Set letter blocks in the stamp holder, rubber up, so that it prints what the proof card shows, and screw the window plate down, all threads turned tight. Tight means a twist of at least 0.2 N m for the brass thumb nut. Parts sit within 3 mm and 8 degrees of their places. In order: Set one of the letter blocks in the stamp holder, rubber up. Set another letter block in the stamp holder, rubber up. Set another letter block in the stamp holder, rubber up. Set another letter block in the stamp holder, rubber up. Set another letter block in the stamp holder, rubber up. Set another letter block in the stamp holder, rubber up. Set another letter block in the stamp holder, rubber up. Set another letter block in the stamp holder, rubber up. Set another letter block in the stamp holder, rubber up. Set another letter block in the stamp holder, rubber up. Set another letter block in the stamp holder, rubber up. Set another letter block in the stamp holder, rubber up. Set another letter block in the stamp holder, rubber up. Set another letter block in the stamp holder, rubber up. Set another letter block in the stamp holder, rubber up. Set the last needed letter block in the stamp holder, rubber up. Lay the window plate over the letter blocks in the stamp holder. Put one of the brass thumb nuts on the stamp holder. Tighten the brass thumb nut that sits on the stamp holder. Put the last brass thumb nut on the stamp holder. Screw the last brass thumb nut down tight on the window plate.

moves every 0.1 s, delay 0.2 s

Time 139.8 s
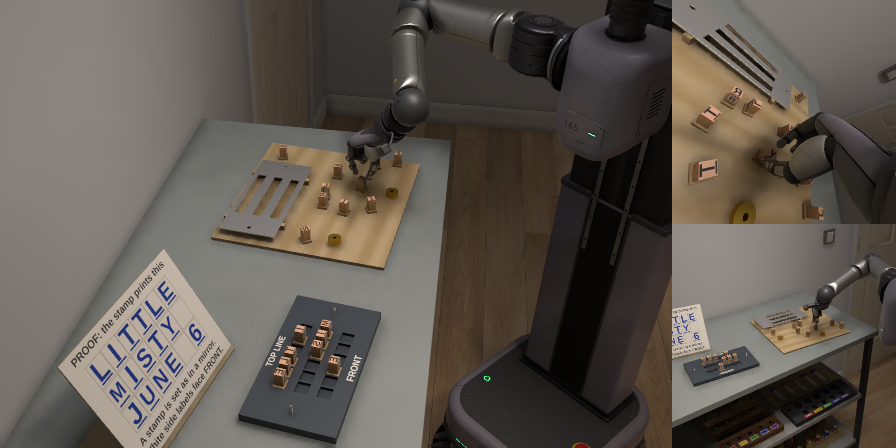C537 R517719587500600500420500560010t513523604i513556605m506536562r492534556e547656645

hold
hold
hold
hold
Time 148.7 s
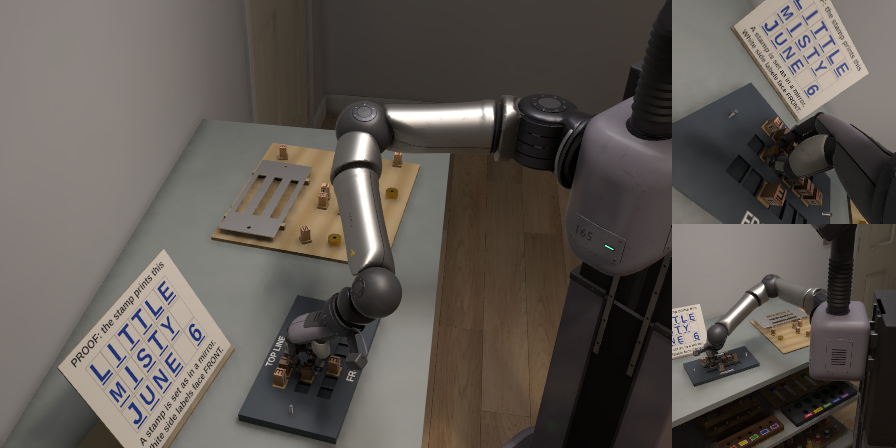C537 R493721458498600503405497530004t514527604i514550605m506538553r491536547e515654522

Rt500499500i500499500
Rt500498500i500501500
Rt500497500i500502500
Rt500497500i500503500
Ri500503500
Ri500503500m500499502r500499502
Rt499499500i499502500m500500505r501498505
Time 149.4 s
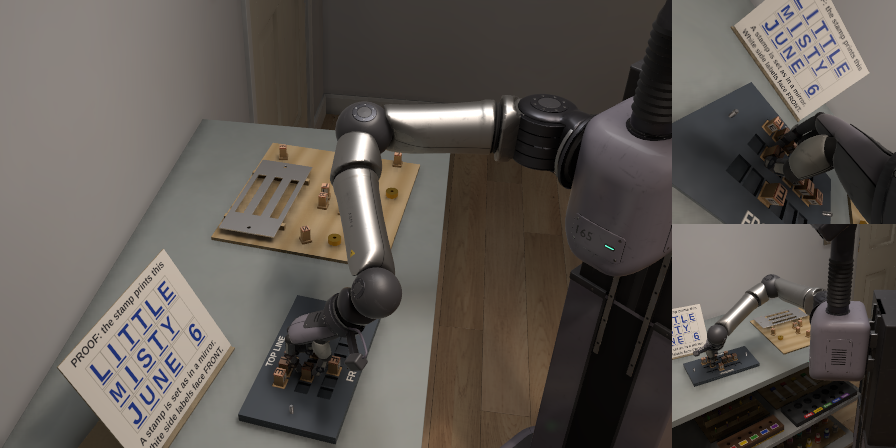C537 R493721458498600503405497530009t514524604i514553606m506538553r491536547e515654522

R501493500m500500505r501498505
R501481502m500500505r500499505
R499474515500497500500m500500502r500500504e502491523
R495476537500492500500i499500500m500500502r500500503e506494549
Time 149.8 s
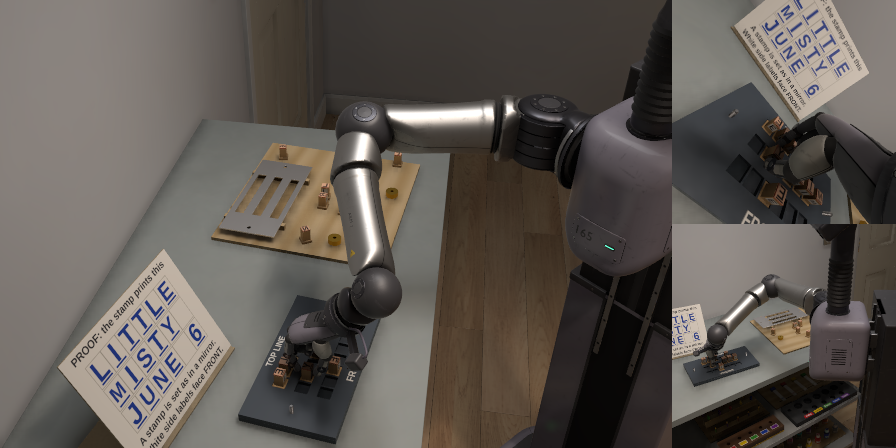C537 R493721458498600503405497530011t513523604i513556606m506537557r492534551e515654522

R492484558500487500500m500500502r500500502e515498572
R491491570500484500500e527502583
R493497574500483500500m499500502
R496499574500481500500
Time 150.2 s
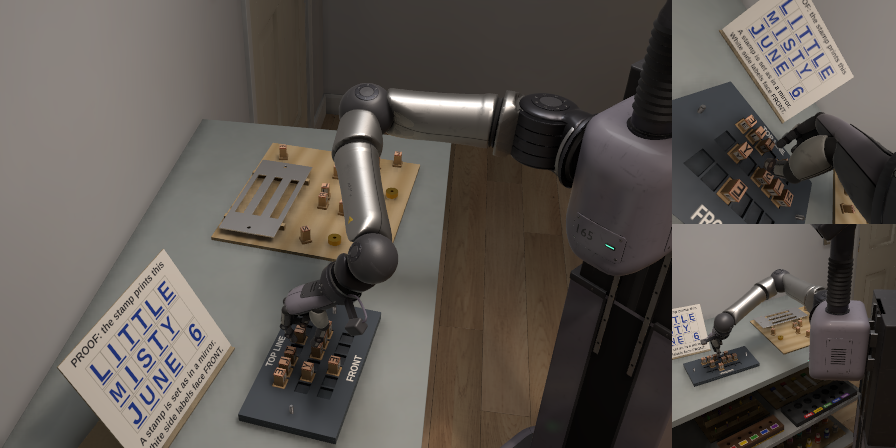C537 R490713472498600503402498520011t513523604i513556606m506537561r492534555e520652544

R499499574500480500500m500500501
R501500574500478499500
R503499575500477499500
R506500575500475500500
